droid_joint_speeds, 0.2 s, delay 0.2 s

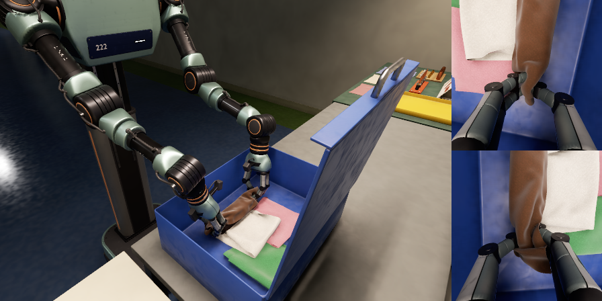R joints 40 -8 38 11 -72 -4, 620 -85 858, 8 30 -95, 99 9 12, 0, tips 0 -10 146, 12 3 147, -12 5 147. L joints 35 -8 48 7 -73 6, 619 110 858, 14 -23 -96, -99 -8 -12, 0, tips 0 8 146, 12 -4 148, -12 -2 147. Torso joints 851. Base. Camera 999 -457 1458, -57 63 -54, 74 67 0

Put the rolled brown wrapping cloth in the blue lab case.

[0.00, 0.00, 0.00, 0.00, 0.00, 0.00, 1.00, 0.000, -0.210, 0.095, 0.000, 0.210, 0.075, 0.000, 0.200, 0.070, -0.01, 0.00, 0.03, 0.00, -0.02, 0.00, 1.00, 0.000, 0.217, 0.099, 0.000, -0.219, 0.075, 0.000, -0.215, 0.075, 0.000, 0.000, 0.000, 0.00]
